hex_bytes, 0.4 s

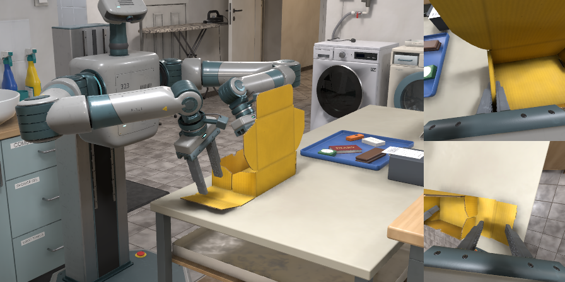R -7 504 1375, 22 93 30, -55 38 -75, 62. L 183 544 1650, 46 82 -34, -60 1 -80, 9. Base. Camera 570, 0 28 96, 100 0 0

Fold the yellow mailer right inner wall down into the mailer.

7F9B256DD52B8067FC834800800800800800800FF1800800800
